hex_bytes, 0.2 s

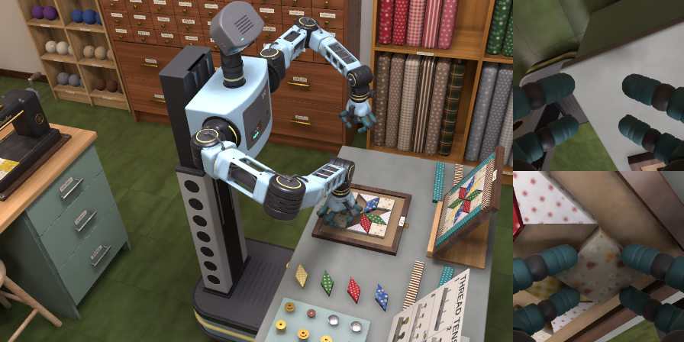R 148 1233 1178, 0 100 0, -93 0 -38, 28, tips 19 -21 109, 19 23 110, -19 24 110, -19 -22 109. L 259 1165 1572, 0 100 0, 71 0 -71, 30, tips 19 23 109, 19 -23 109, -19 -23 109, -19 24 110. Base. Camera 1250, -6 64 76, 100 10 0

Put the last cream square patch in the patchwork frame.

7FD803801800800800E278007D781780084781B80084081A8007CD819800800800800800800BB1800800800800800800800800800800800800800800800
